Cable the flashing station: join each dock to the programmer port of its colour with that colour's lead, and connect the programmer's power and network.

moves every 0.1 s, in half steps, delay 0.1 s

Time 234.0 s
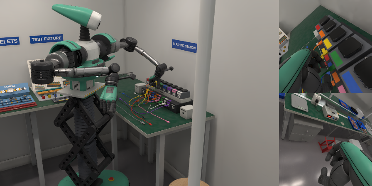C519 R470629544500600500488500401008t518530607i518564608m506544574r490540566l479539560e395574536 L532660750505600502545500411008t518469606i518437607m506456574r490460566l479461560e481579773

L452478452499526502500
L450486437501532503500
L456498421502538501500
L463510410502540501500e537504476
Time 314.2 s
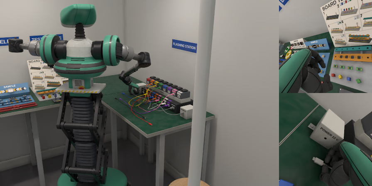C519 R489692797501600501589499545000t517537606i518557608m506543574r490540566l479539560e509600726 L328629780500600501593501464008t518469607i518436608m506456575r490460566l479461559e286573718

Rt500502500i501495500
Rt500502500
Rt500504500i501495500
Rt500503498i500496498l500500499
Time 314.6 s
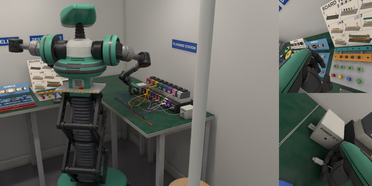C519 R489692797501600501589499545000t517538607i519555608m506543574r490540566l479539560e509600726 L328629780500600501593501464008t518469607i518436608m506456575r490460566l479461559e286573718

Rt501504498m500500499r500500498l500500498
Ri501495498m500500498
Rm500500498r500501498
Rm500500498l501501499
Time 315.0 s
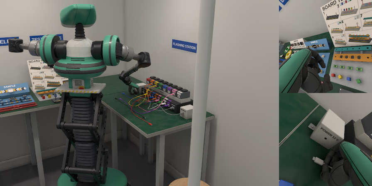C519 R489692797501600501589499545000t518539606i519554608m506543573r490540565l478539558e509600726 L328629780500600501593501464008t518469607i518436608m506456575r490460566l479461559e286573718

Rr500500499
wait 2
R497500498
R495494497
R489484488497504501500
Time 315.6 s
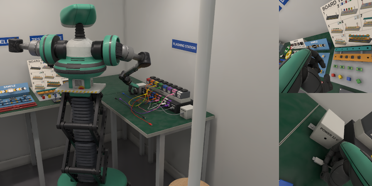C519 R489692797500600501589499545000t518539606i519554608m506543571r490540563l479540557e509600726 L328629780500600501593501464008t518469607i518436608m506456575r490460566l479461559e286573718

R483474475500510500500
R471468453500518500500
R466466435500524500500
R466464423500530500500
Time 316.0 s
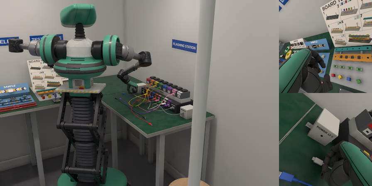C519 R484687790500600501593500537000t518539607i519553608m506543571r490540563l479540557e511598724 L328629780500600501593501464008t518469607i518436608m506456575r490460566l479461559e286573718

R473462416498534499500
R481462412497536501500
R489464410497536501500
R499464409499536502500
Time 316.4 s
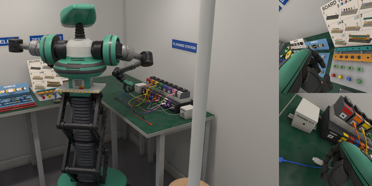C519 R479679771500600501599500512000t518539607i519553608m506543571r490540563l479540557e515598720 L328629780500600501593501464008t518469607i518436608m506456575r490460566l479461559e286573718

R506464409498536499500
R516468408498536499500
R521472409497536501500t500505497i500495497m500500499r500500499l500500499
R530478410499538502500
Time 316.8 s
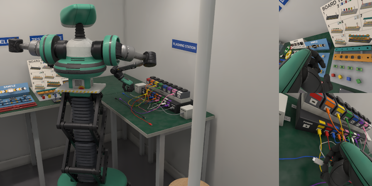C519 R481673755500600501600500490000t518539607i519553608m506543571r490540563l479540557e522596713 L328629780500600501593501464008t518469607i518436608m506456575r490460566l479461559e286573718

R539482411498540499500t501507496i501494496
R547486412498540499500
R551488417498540499500t501508496i502492496m500500499r500501499l500500499
R552490424499536502500
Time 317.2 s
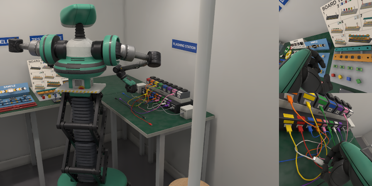C519 R489669737500600501593500464000t517539606i519553608m506543570r490540563l479540557e529593699 L328629780500600501593501464008t518469607i518436608m506456575r490460566l479461559e286573718

R551494433499534502500t501509495i501491495
R541494448498526499500t501510494i500490493m500500499r500500499l500500499
R529496466498518499500m500500497r500501497l500501498
R515498484t502511494i502489493
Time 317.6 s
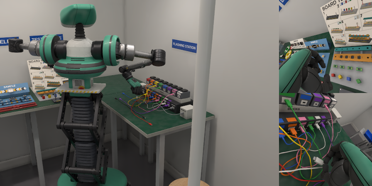C519 R498668725500600501583500445000t517540606i519553609m506543569r490541561l478540555e533588688 L328629780500600501593501464008t518469607i518436608m506456575r490460566l479461559e286573718

Rt502512493i502488492m500500497r500501497l501501498
Rm500500497r500501497l500501498
hold
hold
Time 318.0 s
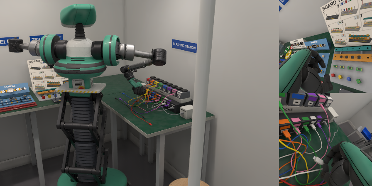C519 R499668724500600500582500443000t517540606i519553609m506543564r490543557l478542552e534587687 L328629780500600501593501464008t518469607i518436608m506456575r490460566l479461559e286573718

R504502491500504500500m500501499l500500499
R507508478500510500500
R512516463500516500500
R517522451500520500500
